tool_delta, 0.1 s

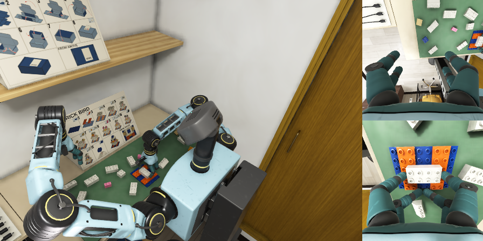R -41 985 857, -1 100 0, -78 -1 63, 63, tips 18 -37 130, 19 42 131, -19 8 125, -19 -8 125. L -329 692 585, 0 100 0, 69 0 73, 87, tips 19 51 131, 19 -52 131, -19 -52 131, -19 52 131. Base. Camera 1027, 8 59 80, 99 -14 0

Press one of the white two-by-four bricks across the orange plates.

R499500490500500500524t500487501i500514500m500530506r500470506 L508508516500500520486t500493501i500512501m500512501r500488501
